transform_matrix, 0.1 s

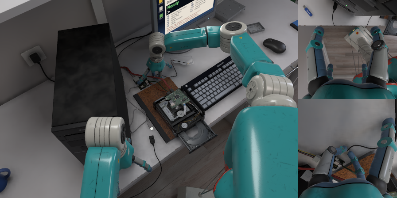R 415 -567 12, 9 0 -100, -66 75 -6, 7, tips 0 -10 123, 91 0 113, 0 10 122, -90 0 114. L 416 -46 276, 0 0 -100, 0 -100 0, 126, tips 0 73 123, 73 0 123, 0 -73 123, -73 0 123. Camera 269 138 937, 14 -52 -84, -99 -16 -7
right matrix: -0.742 -0.664 0.088 0.415 -0.667 0.745 -0.003 -0.567 -0.063 -0.061 -0.996 0.012; gripper: 0.007; thumb: 0.000 -0.010 0.123; index: 0.091 0.000 0.113; middle: 0.000 0.010 0.122; ring: -0.090 0.000 0.114
left matrix: 1.000 0.002 -0.002 0.416 0.002 -1.000 0.000 -0.046 -0.002 0.000 -1.000 0.276; gripper: 0.126; thumb: 0.000 0.073 0.123; index: 0.073 0.000 0.123; middle: 0.000 -0.073 0.123; ring: -0.073 0.000 0.123

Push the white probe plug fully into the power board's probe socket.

right matrix: -0.743 -0.664 0.087 0.415 -0.667 0.745 -0.003 -0.567 -0.063 -0.061 -0.996 0.015; gripper: 0.000; thumb: 0.000 -0.008 0.122; middle: 0.000 0.008 0.122; ring: -0.093 0.000 0.111
left matrix: 1.000 0.002 -0.001 0.416 0.002 -1.000 0.000 -0.046 -0.001 0.000 -1.000 0.276
